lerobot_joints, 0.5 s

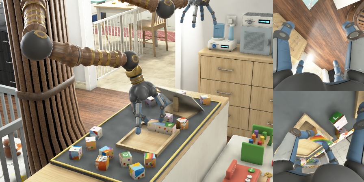R joints 61 74 -117 116 41 -65 76, 641 -265 66, 37 -1 -93, 92 -9 37, 48, tips 0 -34 179, 143 0 161, 0 34 179, -138 0 165. L joints 14 65 60 81 -58 -113 9, 574 755 289, 0 0 -100, 0 -100 0, 195, tips 0 110 179, 110 0 179, 0 -110 179, -110 0 179. Torso joints 468. Base. Camera 1180 -1656 801, -38 85 -37, 92 39 -4
{"right_j1.pos": 60.7, "right_j2.pos": 74.2, "right_j3.pos": -117.5, "right_j4.pos": 115.7, "right_j5.pos": 41.0, "right_j6.pos": -65.4, "right_j7.pos": 76.0, "right_grip.pos": 25, "right_thumb_x.pos": 0.0, "right_thumb_y.pos": -33.9, "right_thumb_z.pos": 179.3, "right_index_x.pos": 142.6, "right_index_y.pos": 0.0, "right_index_z.pos": 160.5, "right_middle_x.pos": -0.2, "right_middle_y.pos": 33.6, "right_middle_z.pos": 179.3, "right_ring_x.pos": -137.9, "right_ring_y.pos": 0.0, "right_ring_z.pos": 164.5, "left_j1.pos": 13.9, "left_j2.pos": 65.1, "left_j3.pos": 59.6, "left_j4.pos": 80.7, "left_j5.pos": -57.9, "left_j6.pos": -112.5, "left_j7.pos": 8.9, "left_grip.pos": 100, "left_thumb_x.pos": 0.0, "left_thumb_y.pos": 109.7, "left_thumb_z.pos": 178.8, "left_index_x.pos": 109.8, "left_index_y.pos": 0.0, "left_index_z.pos": 178.8, "left_middle_x.pos": 0.0, "left_middle_y.pos": -109.8, "left_middle_z.pos": 178.8, "left_ring_x.pos": -109.8, "left_ring_y.pos": 0.0, "left_ring_z.pos": 178.8, "t1.pos": 467.6, "forward.pos": 0.0, "left.pos": 0.0, "turn_left.pos": 0.0}

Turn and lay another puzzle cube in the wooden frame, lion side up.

{"right_j1.pos": 60.8, "right_j2.pos": 74.9, "right_j3.pos": -116.6, "right_j4.pos": 116.6, "right_j5.pos": 41.8, "right_j6.pos": -66.1, "right_j7.pos": 75.9, "right_grip.pos": 24, "right_thumb_x.pos": 0.0, "right_thumb_y.pos": -33.6, "right_thumb_z.pos": 179.0, "right_index_x.pos": 143.7, "right_index_y.pos": 0.0, "right_index_z.pos": 159.5, "right_middle_x.pos": -0.2, "right_middle_y.pos": 33.8, "right_middle_z.pos": 179.3, "right_ring_x.pos": -145.0, "right_ring_y.pos": 0.0, "right_ring_z.pos": 158.9, "left_j1.pos": 13.9, "left_j2.pos": 65.1, "left_j3.pos": 59.6, "left_j4.pos": 80.7, "left_j5.pos": -57.9, "left_j6.pos": -112.5, "left_j7.pos": 8.9, "left_grip.pos": 100, "left_thumb_x.pos": 0.0, "left_thumb_y.pos": 109.7, "left_thumb_z.pos": 178.8, "left_index_x.pos": 109.8, "left_index_y.pos": 0.0, "left_index_z.pos": 178.8, "left_middle_x.pos": 0.0, "left_middle_y.pos": -109.8, "left_middle_z.pos": 178.8, "left_ring_x.pos": -109.8, "left_ring_y.pos": 0.0, "left_ring_z.pos": 178.8, "t1.pos": 467.6, "forward.pos": 0.0, "left.pos": 0.1, "turn_left.pos": 0.0}
